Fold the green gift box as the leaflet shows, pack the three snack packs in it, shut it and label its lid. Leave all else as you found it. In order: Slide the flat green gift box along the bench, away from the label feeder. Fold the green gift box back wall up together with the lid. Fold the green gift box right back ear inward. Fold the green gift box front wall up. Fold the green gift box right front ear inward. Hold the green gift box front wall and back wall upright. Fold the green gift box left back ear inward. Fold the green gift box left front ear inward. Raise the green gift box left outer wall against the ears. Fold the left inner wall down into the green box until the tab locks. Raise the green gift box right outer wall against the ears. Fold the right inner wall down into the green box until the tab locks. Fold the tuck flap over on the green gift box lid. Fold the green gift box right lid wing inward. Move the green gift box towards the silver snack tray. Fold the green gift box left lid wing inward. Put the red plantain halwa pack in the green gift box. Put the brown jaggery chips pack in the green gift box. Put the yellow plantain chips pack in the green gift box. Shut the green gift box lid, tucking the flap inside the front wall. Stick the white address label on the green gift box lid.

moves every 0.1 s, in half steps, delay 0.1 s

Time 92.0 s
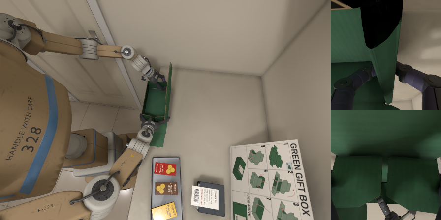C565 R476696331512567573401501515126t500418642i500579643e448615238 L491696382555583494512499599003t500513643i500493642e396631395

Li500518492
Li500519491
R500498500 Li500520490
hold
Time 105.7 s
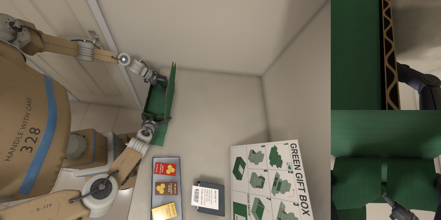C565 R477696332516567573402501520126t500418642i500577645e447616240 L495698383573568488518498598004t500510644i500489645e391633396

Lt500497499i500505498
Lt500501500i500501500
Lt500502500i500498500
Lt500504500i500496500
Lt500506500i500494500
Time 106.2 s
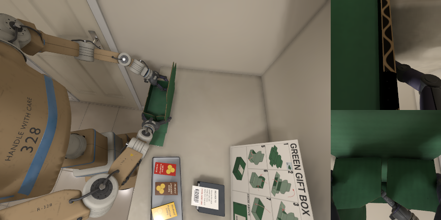C565 R478696332515567573402501520126t500418642i500577645e447616240 L496698383572568488518498598009t500512645i500487646e391633396

Lt500506501i500494501
Lt500505501
Lt500503501i500498501
hold
hold
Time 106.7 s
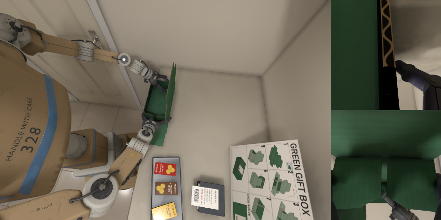C565 R478696332515567573402501520126t500418642i500577645e447616240 L496698383573568489517498598022t500519645i500481646e391633396

Lt500496500i500505500
hold
Lt500496500i500505500
Lt500496500i500505500
Lt500496500i500505500
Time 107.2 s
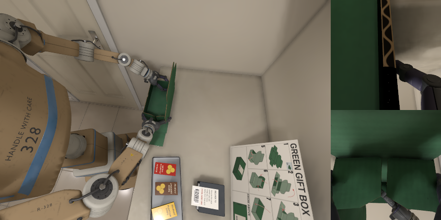C565 R478696332515567573402501520126t500418642i500577645e447616240 L496698383573568489517498598014t500515646i500485647e391633396

Lt500496500i500500499
Lt500496500i500500499
Lt500496500
Lt500499500i500504499
Lt500497498i500509497
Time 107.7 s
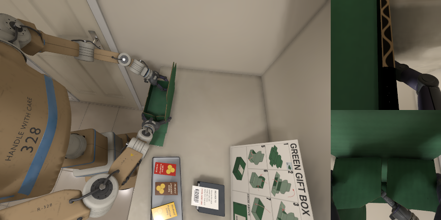C565 R478696332515567573402501520126t500418642i500577645e447616240 L496698383573568489517498598008t500510646i500485647e391633396

L492520496t500496498i500510497
L492526496495502486500
L490532497496502483500
L489536495
L489542495496500483500t500496498
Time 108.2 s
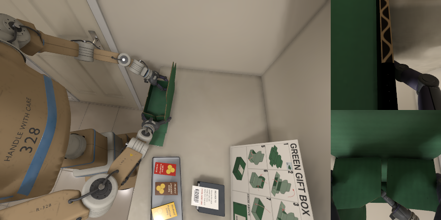C565 R477696332515567573402501520126t500418642i500577645e447616240 L496698383574567488518498598007t500510646i500486647e391633395

L489546495494500482500
R498498501500500500500 L498500501500500500500
L500500503
R502498499
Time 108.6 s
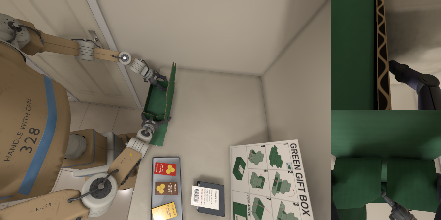C565 R477696332515567573402501520126t500418642i500577645e447616240 L495698384569572489518497598005t500509645i500487646e392632396

Li500508497
hold
R495498496 L497498495500500493500t500495498i500511496
L497498495499500498500t500492497i500515494
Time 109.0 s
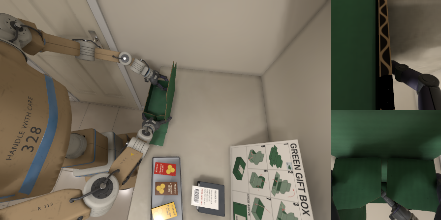C565 R478696332516567573402501520126t500418642i500577645e447616239 L496698384572569488518498598005t500509645i500487646e392633396

L497498495500500503500t500494498i500511496
L497496495500502503500t500498499i500502499
L498494494501502504500t500501500i500498500
L498494494500500503500t500503500i500496500
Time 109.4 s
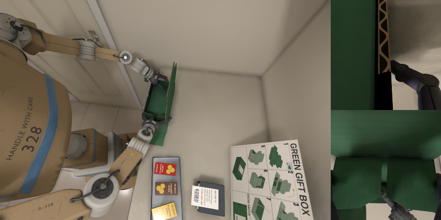C565 R478696332515567573402501520126t500418642i500577644e447616239 L496698383569571487519499598006t500510646i500488646e392632396

Lt500504500i500495500
Lt500513500i500488500
Lt500515500i500487500
Rt500517506i500473507 Lt500509500i500491500
